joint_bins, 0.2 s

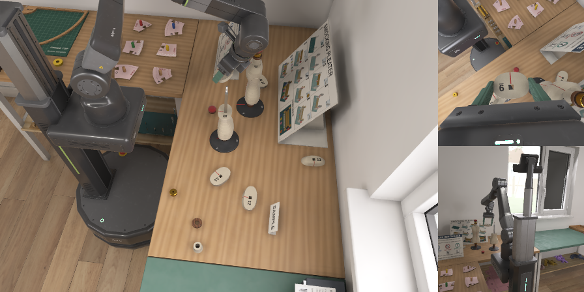R joints -10 33 79 17 88 37, 480 73 289, -38 23 -90, 51 86 0, 73. Torso joints 502. Base. Camera 541 -737 1096, -5 54 -84, 99 11 1

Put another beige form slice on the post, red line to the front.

132 127 112 110 157 89 143 128 128 128 128
